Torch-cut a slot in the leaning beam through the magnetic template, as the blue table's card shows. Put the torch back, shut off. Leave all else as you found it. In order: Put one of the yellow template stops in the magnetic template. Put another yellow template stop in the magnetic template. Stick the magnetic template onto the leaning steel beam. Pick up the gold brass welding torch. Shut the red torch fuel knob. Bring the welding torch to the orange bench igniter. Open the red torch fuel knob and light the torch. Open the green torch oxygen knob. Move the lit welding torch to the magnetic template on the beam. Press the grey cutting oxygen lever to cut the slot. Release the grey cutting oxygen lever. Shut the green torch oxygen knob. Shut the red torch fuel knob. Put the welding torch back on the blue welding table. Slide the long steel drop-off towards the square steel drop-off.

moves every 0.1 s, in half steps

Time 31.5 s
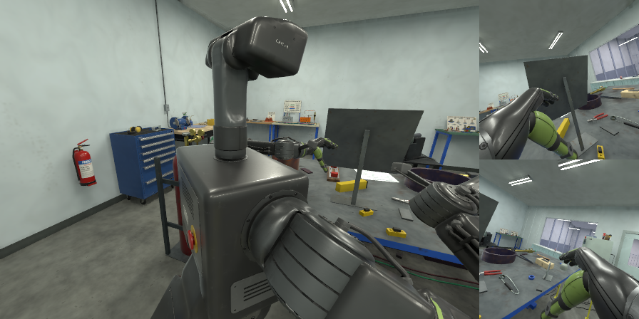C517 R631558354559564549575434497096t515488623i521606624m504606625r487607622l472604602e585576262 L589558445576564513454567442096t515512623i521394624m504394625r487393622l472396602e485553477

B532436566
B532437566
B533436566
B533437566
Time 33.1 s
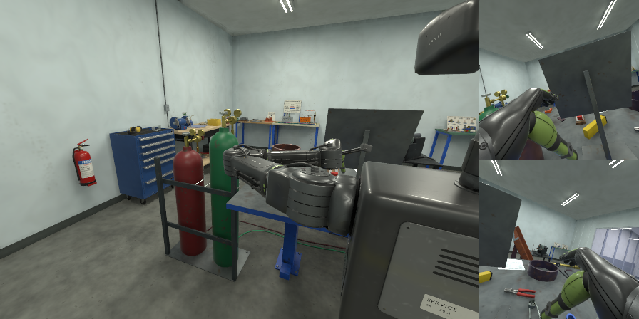C517 R686559397520564574563434541096t515488623i521606624m504606625r487607622l472604602e701576295 L598558446554564555496567425096t515512623i521394624m504394625r487393622l472396602e494553411

hold
hold
hold
Lm500501500
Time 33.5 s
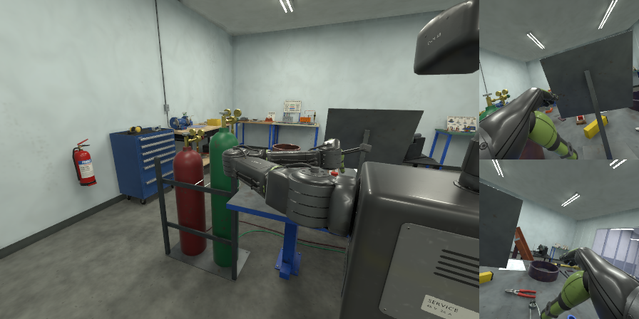C517 R685558397519564574562433541096t515488623i521606624m504606625r487607622l472604602e702576295 L597558446554564555497567425096t515512623i521394624m504394625r487393622l472396602e495553411

Li498500500m500515500r500508501l500501501
Li496500500m500547485r500538496l502520507
Li495500500m501556465r502563471l505552499
Li496500500m502544453r502555450l507563472
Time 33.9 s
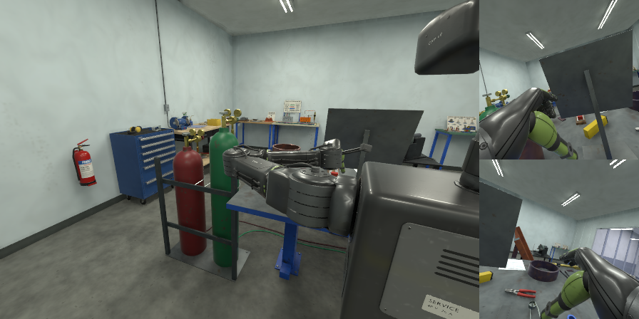C517 R686559397519564574562434541096t515488623i521606624m504606625r487607622l472604602e702576295 L598558446554564555497567425081t515512623i518394624m504438612r487431617l473418609e495553411

Lm502519463r502529451l505543452
Lr501506471
Ll500500481
Lm500500498r501499497
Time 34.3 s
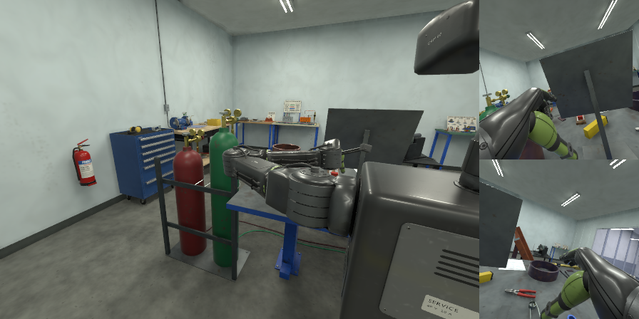C517 R685559397519564574562434541096t515488623i521606624m504606625r487607622l472604602e702576295 L598558446554564555497567425072t515512623i515395624m506456575r490460567l478461561e495553411

Rm500499500 Ll501500498
Ri498500500m500485500r500492501l500499501
Ri496500500m500453485r500462496l502480507 Lr500500499
Ri495500500m501444465r502437471l505448499
Ri496500500m502456453r502445450l507437472
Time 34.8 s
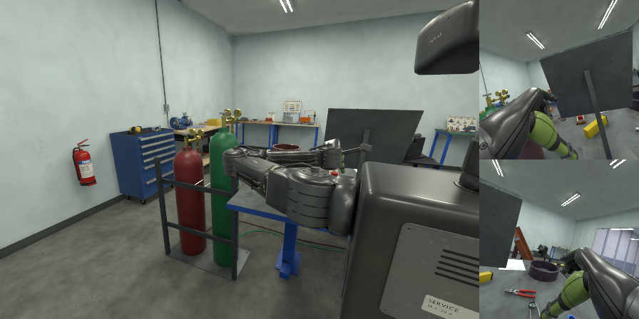C517 R685559397519564574562434541081t515488623i518606624m504563612r487568617l473582609e702576295 L598558446554564555497567425072t515512623i515395624m506456574r490460566l479461560e495553411

Rm502481463r502471451l505457452
Rr501494471
Rl500500481
Rr501501497
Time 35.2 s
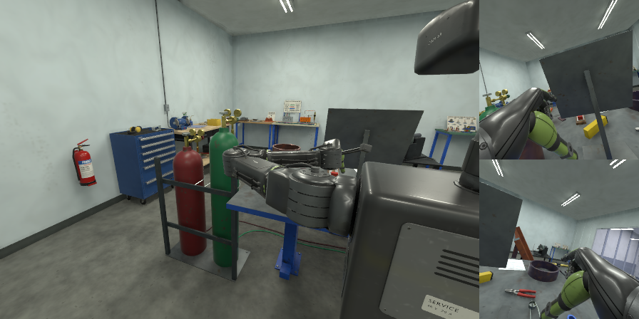C517 R685559397519564574562434541072t515488623i515605624m506544575r490540568l478539563e702576295 L598558446554564555497567425072t515512623i515395624m506456574r490460566l479461560e495553411

R496506500498496504500t500511501i500483501m500500499l501500498 L503506498496498498500t500489501i500517501
R488520507494488510500r500501499 L513520499490496494500t500488501
R485532513490482515500t500513501i500485501 L526534501484494493500t500487501i500515501
R481540515488480519500t500512500i500487500 L532542503481494490500t500488500i500513500
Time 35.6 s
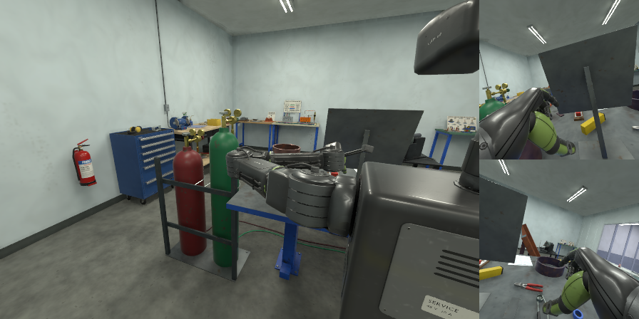C517 R683562398512567573563438547054t515498624i515590625m506544574r490541566l479539560e702577294 L600562446555565553500563422054t515502624i515410625m506456574r490460566l479461560e499555413

R479544516489478520500t500513500i500487500 L534546503478492490500t500487500i500513500
R478546517488476523500t500513500i500488500 L534548503477492488500t500488500i500512500
R478544517487476521500t500512500i500495500 L535546501479492487500t500488500i500505500e545524511
R475546517487476521500t500501500i500499500 L535548501477490488500t499500500i500501500e541522511
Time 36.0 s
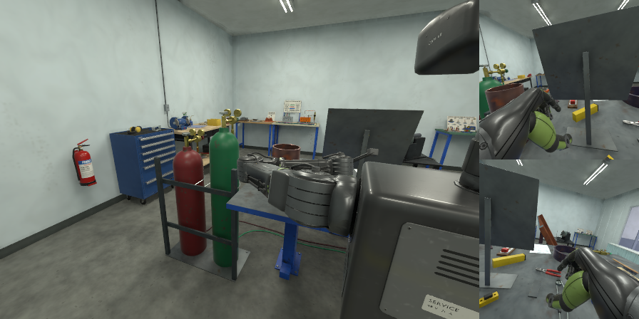C517 R677573403486575565562455565030t515514624i515575625m506544574r490541566l479539560e702577293 L609574447558568544511547412031t515486624i515425625m506456574r490460566l479461560e508561416

R476546518487476521500t500508499i500490498m500500499r500500499l500500498 L536550502477492488500t500492499i500509498m500500499r500500499l500500499e539524508
R476546518487476521500t500502500i500498500m500500501r500499500l500500499 L534550503477492488500t500498500i500502500m500500501r499500500
R476546518487476521500t500504500m500500501 L534548503477492488500t501496500m500500501
R476546518489476520500t500506500i500496500m500500501e500498512 L534548503478492490500t500495500i500503500m500500501
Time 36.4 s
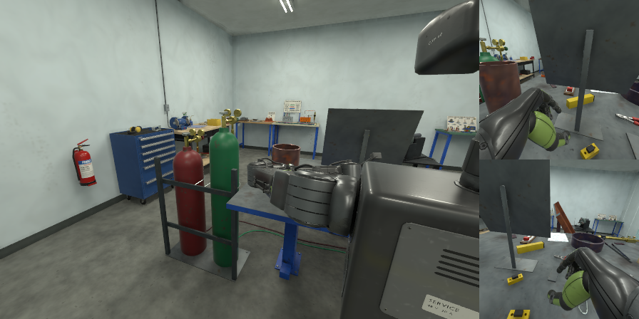C517 R672584406463577552554472579024t515518624i515572625m506543574r490540566l479539559e702578294 L617585448562570535520529407025t515482624i515428625m506456574r490460566l479461559e516566417

R476546518489476520500t501517497i502483496m500500497r500500498l500501498 L532546503480492489500t501483497i501517496m500500497r500500498l500500498
R476546518487476521500t500504500i500497500m500500499r500501500l500500501 L529542502481492490500t500496499i500504499m500500499r501500500l501500500
R478542517489478520500t500496500i499507501l500500501 L526536501482494492500t500503500i499494501l500500501
R479538516489480518500m500500502r500500501 L523532500483494491500m500500502e525512500
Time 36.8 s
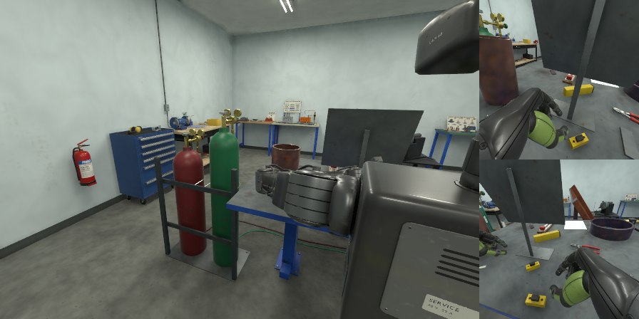C517 R666594410443574537543488590014t515526624i516567625m506543573r490540566l479539559e701579298 L624595449566570528527513405015t515475623i516434624m506456573r490460565l479461559e523572417

R480532514490482515500m500500501 L519528501486494492500t500505501r500500501e520512498
R483526510494486513500 L516524500489496493500e519514496
R486522508494488510500 L513520502490496494500
R488520507493490508500 L512518500491496496500
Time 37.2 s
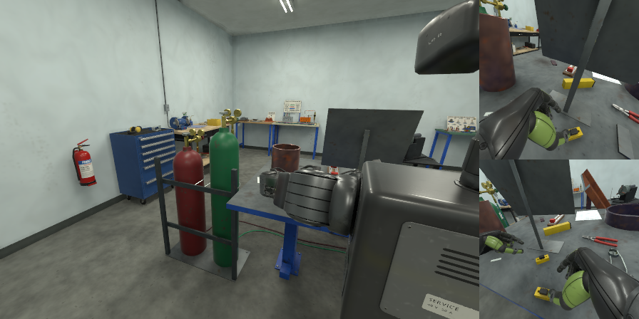C517 R662601413433569525533497594023t515520624i515573625m506543574r490540566l478539560e699581303 L628601449569569524531503405023t515480624i515427625m506457574r490460566l478461560e527575416

R491512505497494506500 L507510500
L502504499499500498500
hold
hold
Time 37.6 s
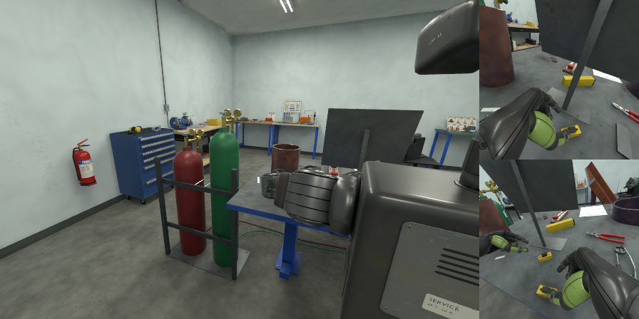C517 R662603413430568522530500595023t515520624i515573625m506543574r490540566l478539560e698582305 L630603449569568523532500405023t515480624i515427625m506457574r490460566l478461560e528576416

hold
hold
R497498499
R495498499
hold
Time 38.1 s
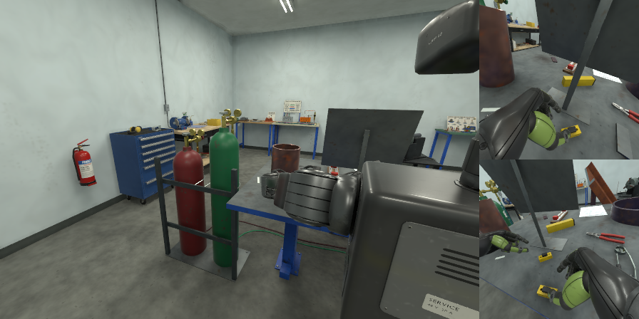C517 R661603413430568523530500595023t515520624i515573625m506543574r490540566l478539560e698582305 L629603449569568523532500405023t515480624i515427625m506457574r490460566l478461560e528576416

hold
hold
R487516501499498498500 L513518502
R474532503 L525538504
R471538505 L528542505500502500500
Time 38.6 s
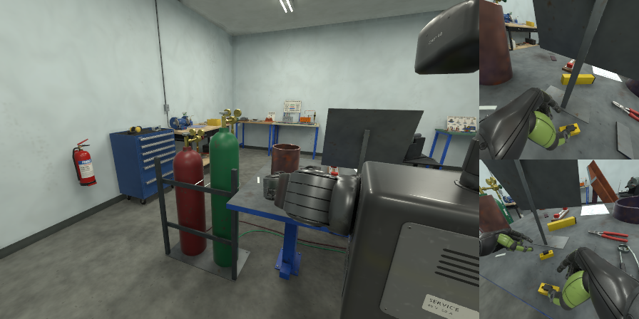C517 R659605414430568522529500596023t515520624i515573625m506543574r490540566l478539560e697584306 L631606450569568523532500405023t515480624i515427625m506457574r490460566l478461560e531578415

R474534503 L524536505
R479526500500498500500 L518530503
R482520501 L513522502499500498500e515504498
R488510500 L505510501e510498501
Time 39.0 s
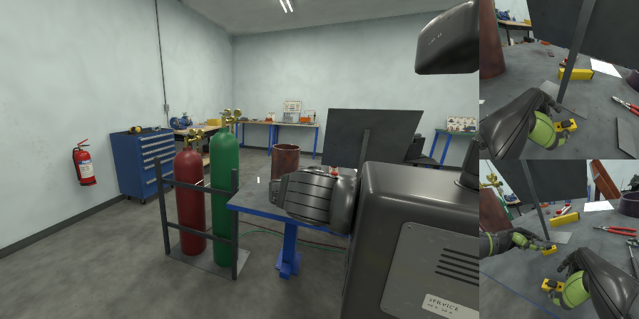C517 R654613415430568521529500596023t515520624i515573625m506543574r490540566l478539560e695587307 L637615451570568522531500405023t515480624i515427625m506457574r490460566l478461560e535581414

Le504500500
hold
L499498498
R499500498 L502500499
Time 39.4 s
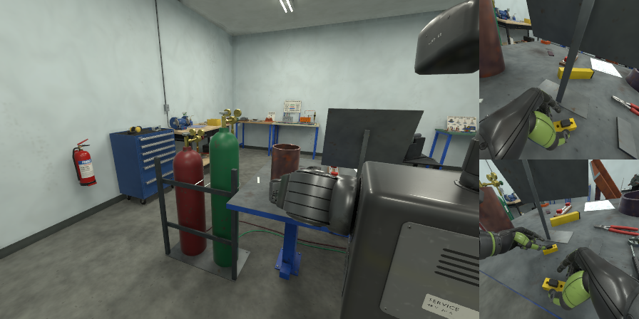C517 R654613415430568521529500596023t515520624i515573625m506543574r490540566l478539560e695587307 L637615451570568522531500405023t515480624i515427625m506457574r490460566l478461560e535581414

R492512502 L508512502
R482524505 L515524505500502500500
R480528505 L517528506
R483522503 L514522504
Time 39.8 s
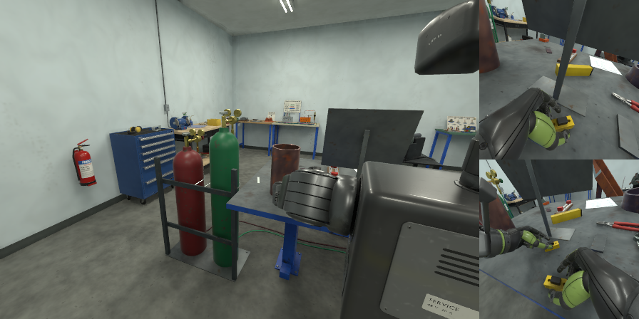C517 R651619416430568521529500596023t515520624i515573625m506543574r490540566l478539560e693590308 L641620453570568521530500405023t515480624i515427625m506457574r490460566l478461560e538583413

R491510500 L507510500
hold
R496498498
L497498499
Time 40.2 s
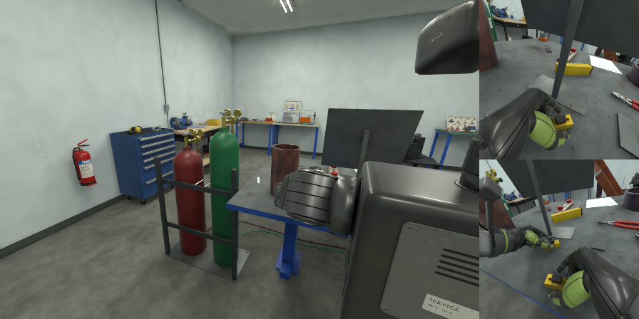C517 R650620416430568521529500596023t515520624i515573625m506543574r490540566l478539560e692591308 L641621453570568522530500405023t515480624i515427625m506457574r490460566l478461560e539584412

hold
L497498499501500502500
Rt500504501i500495500 Lt500495500i500505500
hold
Rt500504500i500495500 Li500505500
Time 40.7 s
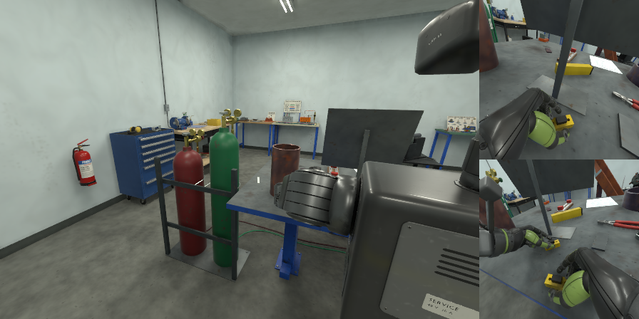C517 R650620416430568521529500596019t515523625i515570625m506543574r490540566l478539560e692591308 L641621453569569522530500405018t515476624i515430625m506457574r490460566l478461560e539584412

Rt500505500i500495500 Lt500496500i500505500
Rt500505500i500495500 Lt500497500i500505500
Ri500495500 Lt500497500i500505500
Rt499505500i500495500 Lt499496500i500505500
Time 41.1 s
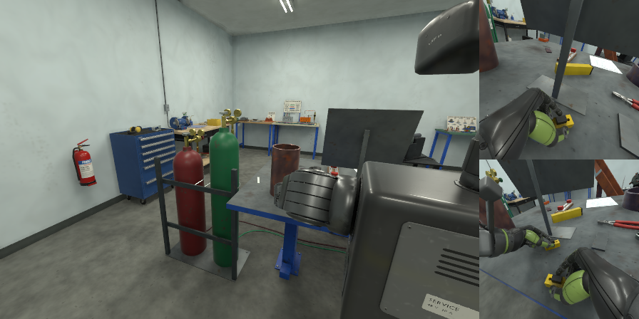C517 R650620416430568521529500596011t515528625i515564626m506543574r490540566l478539560e692591308 L641621453569569522530500405012t515473624i515435625m506457574r490460566l478461560e539584412

Rt499505500i500495500 Lt500496500i501505500
Rt500505500i501494500 Lt500496500i501505500
Rt500505500i500494500 Lt500496500i501506500
Rt500505500i500494500 Lt500496500i500506500
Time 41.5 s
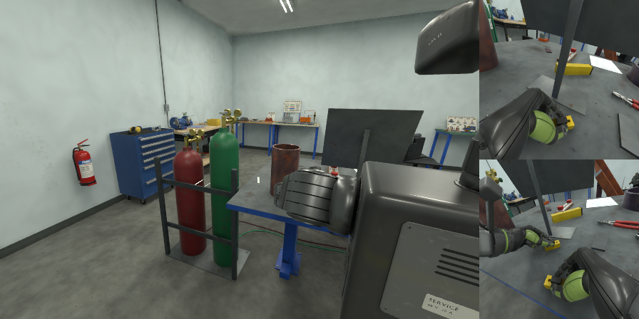C517 R650620416430568521529500596004t515532625i516560626m506543574r490540566l478539560e692591308 L641621453569569522530500405005t515469624i516440626m506457574r490460566l478461560e539584412

Rt501507498i501493498 Lt500496500i500501500
Rt502520492i504480491m500500497r500500498l500500498 Lt501489496i502513495m500500499r500500499l501500499
Rt504531485i506469483r500500497l501500497 Lt503476490i505525488m500500497r500500497l501500497
Rt504534483i506468481m500500497 Lt504467484i507534481
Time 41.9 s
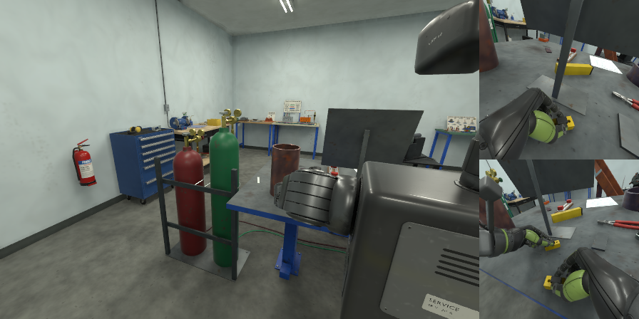C517 R650620416430568521529500596001t515535624i517557626m506543572r490540564l478539558e692591308 L641621453569569522530500405002t515467624i516443625m506456573r491460565l479461559e539584412

Ri506467481m500500497r500500497l501501497 Li507532482m500500497r500500497
Rt505533484i506466481m500500497r500500497 Li507533482m500500497r500500497l501500497
Rt505532485m500500497l500500498 Lm500500497
Rm500500497r500500497l500500498 Lm500500497r500500497
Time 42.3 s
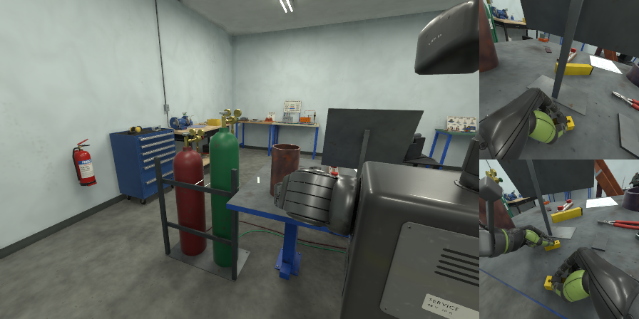C517 R650620416430568521529500596000t514536624i516558626m506544569r490540561l479540555e692591308 L641621453569569522530500405001t515465624i516443626m506456570r491460561l480461555e539584412

Li507534481m500500497r499500497l500500498
Rm500500497r500501497l500501498
R502484499 L496488498m500500497r500499497l500500498
R505462497499502498500t506532484m500500497l500501498 L494470497
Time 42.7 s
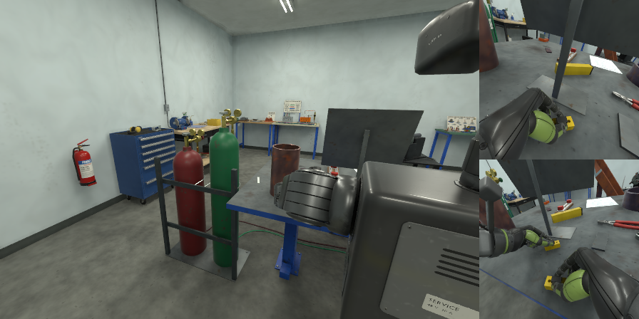C517 R650619416430568521529500596000t514536624i516558626m506544566r490541558l479541553e692590308 L641621453569569522530500405001t515465624i516443626m506456567r490460558l479461553e539584412

R510434494501504497500r500501498e521468500 L489448497m500500497l500499499e491476512
R517414490503506494500 L485432495e488466516
R523404484507512489500m500501499r499501499l500501499 L478422494506502503500m500499498r499499499l500499499e484464516
R528410480512520484500 L471420494513504506500e477464516
